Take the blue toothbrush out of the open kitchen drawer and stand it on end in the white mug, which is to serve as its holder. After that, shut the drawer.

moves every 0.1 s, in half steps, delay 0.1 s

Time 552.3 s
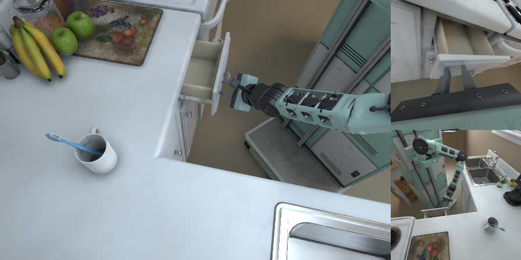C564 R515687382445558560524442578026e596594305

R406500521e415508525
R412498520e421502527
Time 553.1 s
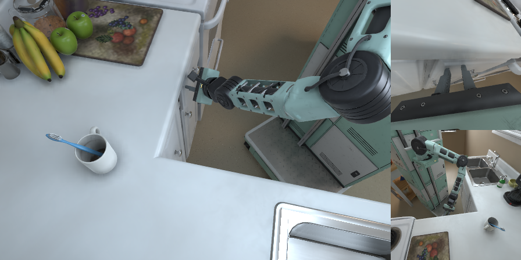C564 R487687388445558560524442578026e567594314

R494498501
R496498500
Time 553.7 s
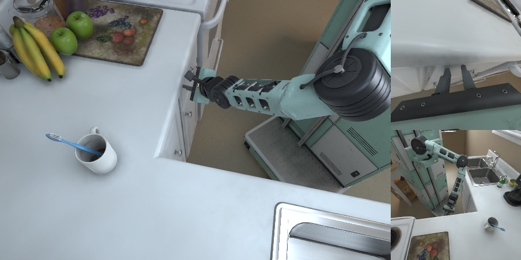C564 R485687388444558560524442578026e565594315

R498498501
hold
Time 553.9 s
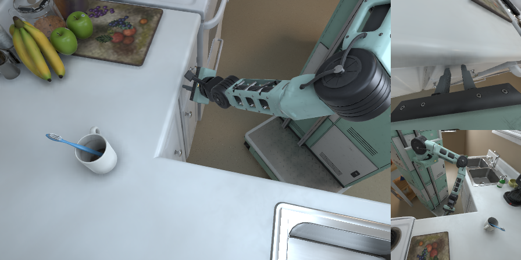C564 R485687388444558560524442578026e565594315

hold
R514492497501500502540
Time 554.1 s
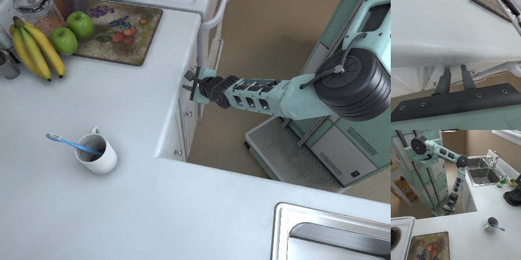C564 R485687388445558560524442578026e565594315

R533484493501500502540
R555478487500500500540
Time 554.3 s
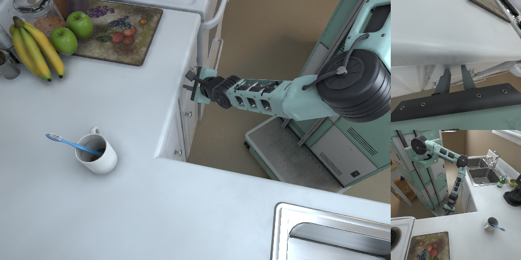C564 R486686388444557560524442578026e566594314

R567474485500500500540
R566474486500500500540
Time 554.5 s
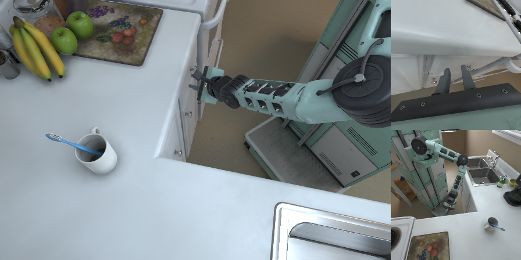C564 R493684386444558560524442578034e572594311

R557478491500502500528
R540484493
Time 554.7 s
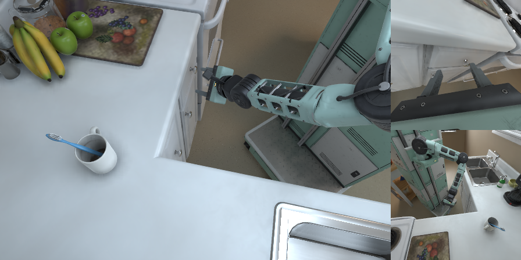C564 R499681385444558560524442578066e581593308

R526490497
R515494498
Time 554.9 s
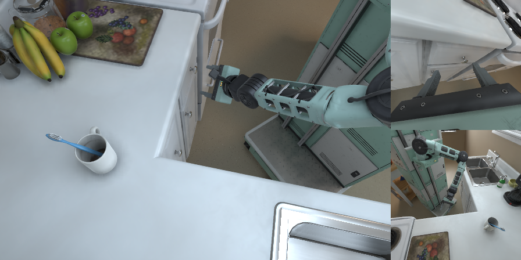C564 R503680384444558560524442578078e585592307

hold
hold
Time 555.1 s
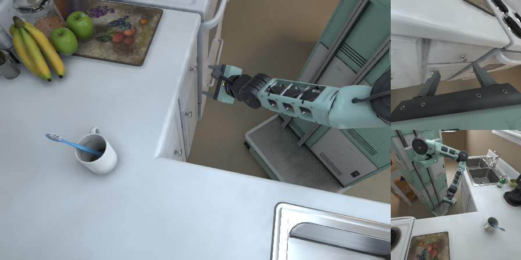C564 R504680384445558560524442578078e587592306

hold
hold
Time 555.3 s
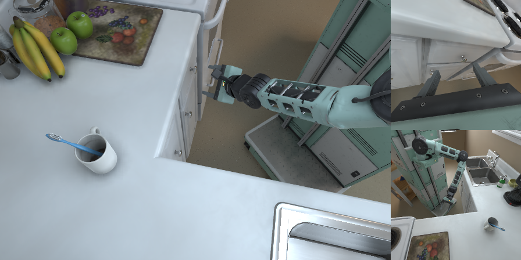C564 R504680384445558560524442578078e586591306

hold
hold
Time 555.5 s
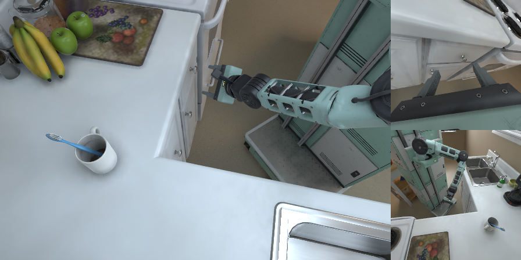C564 R504680384445558560524442578078e586591306

hold
hold
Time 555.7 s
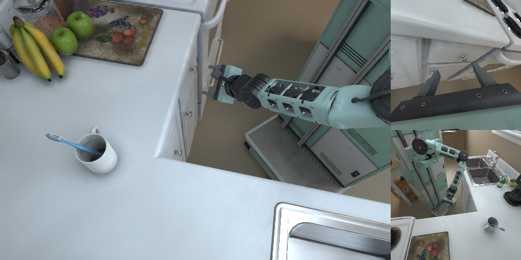C564 R504680384445558560524442578078e586591306

hold
hold
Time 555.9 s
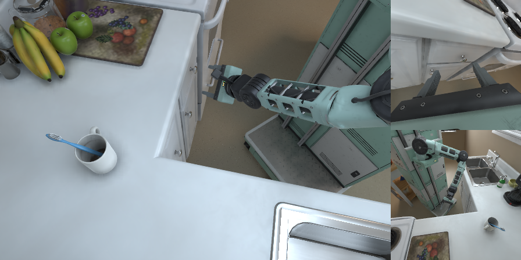C564 R504680384445558560524442578078e586591306

hold
hold
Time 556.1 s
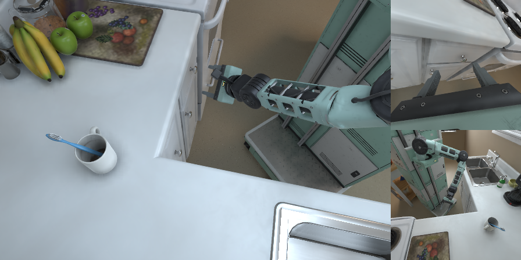C564 R504680384445558560524442578078e586591306

hold
hold
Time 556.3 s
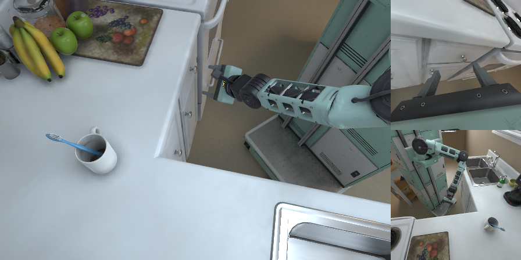C564 R504680384445558560524442578078e586591306

hold
hold
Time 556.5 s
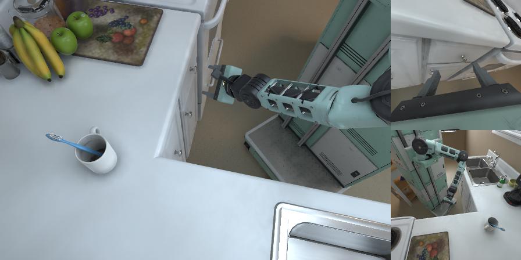C564 R504680384445558560524442578078e586591306

hold
hold
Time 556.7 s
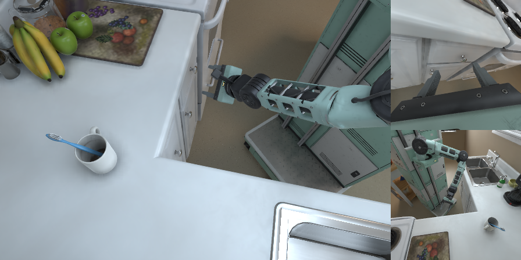C564 R504680384445558560524442578078e586591306

done
